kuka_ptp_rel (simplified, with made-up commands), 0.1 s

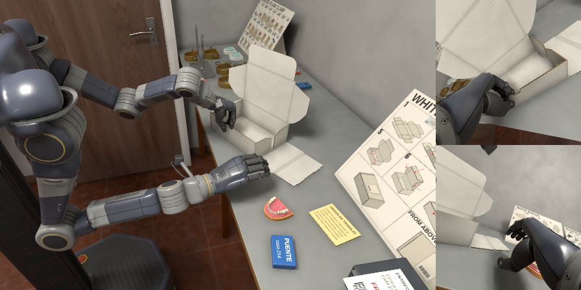R joints 22 -14 5 113 63 -19 -46, 495 -323 52, 82 1 -57, 55 -30 78, 57, tips 15 11 124, 21 83 125, 4 83 125, -12 84 122, -28 86 110. L joints -22 56 -38 70 -2 -97 58, 551 -105 53, 4 1 -100, -99 -12 -4, 0, tips 16 -39 124, 27 -50 124, 6 -51 125, -10 -42 56, -22 -41 51. Torso joints 534. Base. Camera 123 -757 598, 40 67 -62, 84 -54 -3

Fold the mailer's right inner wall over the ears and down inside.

R: GRIP(57.2)
L: PTP_REL {A1 0.83, A2 -0.72, A3 0.04, A4 1.52, A5 0.66, A6 0.39, A7 -1.42}
L: SET_index({index_x -0.7, index_y 1.0, index_z -0.4})
L: SET_ring({ring_x -0.9, ring_y -0.8, ring_z 0.1})
